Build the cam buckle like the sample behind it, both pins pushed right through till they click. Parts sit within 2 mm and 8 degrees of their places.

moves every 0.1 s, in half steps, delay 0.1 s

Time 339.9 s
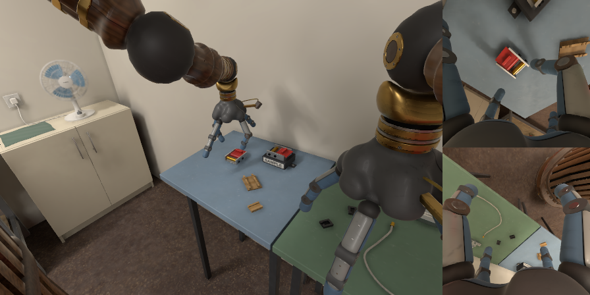C530 R549582307500600500436500577195t500390679i609500679m500609679r391500679e523508206 L500610446501600500573500432087t500554679i645500658m500447678r355500658e472509350

L497498499
hold
L497498499
hold
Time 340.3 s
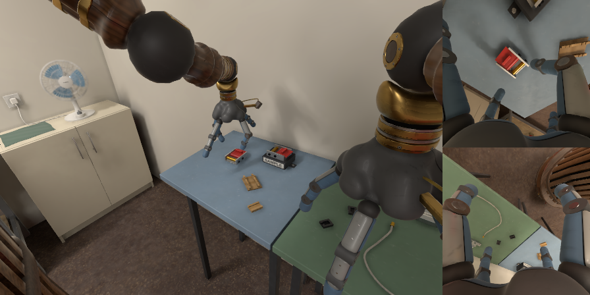C530 R549582307500600500436500577195t500390679i609500679m500609679r391500679e523508206 L500610446500600500573500432087t500554679i646500658m500447678r355500658e472509350

hold
hold
hold
hold
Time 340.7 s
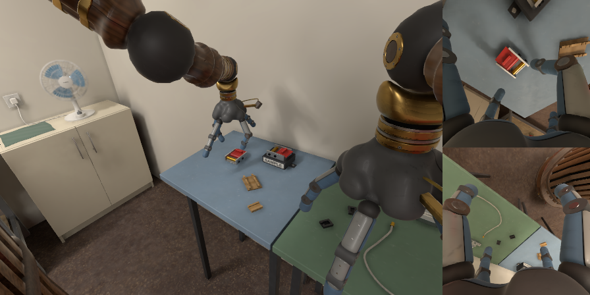C530 R549582307500600500436500577195t500390679i609500679m500609679r391500679e523508206 L500610446500600500573500432087t500554679i646500658m500447678r355500658e472509350

done
